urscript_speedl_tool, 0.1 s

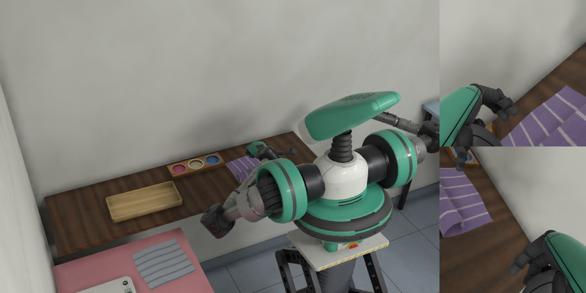R 409 1264 1720, -1 100 1, -81 -1 58, 18, tips 15 24 125, 15 70 126, 7 43 74, -10 40 66, -21 39 60. L 164 1314 1637, -11 93 34, 26 36 -90, 63, tips 15 -10 125, 24 -87 126, 6 -88 125, -11 -40 66, -21 -39 59. Base. Camera 1403, 0 61 80, 100 0 0

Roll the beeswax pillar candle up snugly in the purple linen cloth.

speedl(in_tool([0.000, 0.000, 0.000, 0.00, 0.00, 0.00]), a=5) # right
rq_move(208) # right
set_thumb([0.000, 0.000, 0.000]) # right
set_index([0.000, 0.000, 0.000]) # right
set_middle([0.000, 0.000, 0.000]) # right
set_ring([0.000, 0.000, 0.000]) # right
set_little([0.000, 0.000, 0.000]) # right
speedl(in_tool([0.054, 0.023, 0.047, 0.24, -0.14, -0.36]), a=5) # left
rq_move(86) # left
set_thumb([-0.005, 0.118, 0.010]) # left
set_index([0.004, -0.042, -0.001]) # left
set_middle([0.000, -0.043, 0.005]) # left
set_ring([0.010, 0.006, 0.010]) # left
set_little([-0.010, -0.002, 0.012]) # left
set_base([0.000, 0.000, 0.00])
